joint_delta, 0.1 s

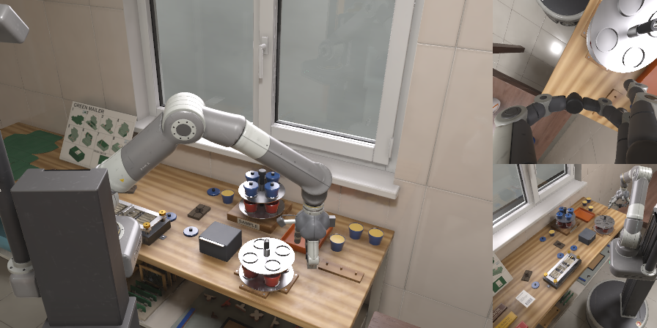R joints 99 41 15 87 -29 62 -96, 71 -619 182, 0 -1 -100, 100 -3 0, 23, tips 0 -25 157, 30 96 176, 0 21 159, -30 95 176. Torso joints 785. Base. Camera -1019 -420 1098, 88 -1 -48, -1 -100 0

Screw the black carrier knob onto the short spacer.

R483450490547518509416485t500516492i500501499m500475485r500500500 B500500500
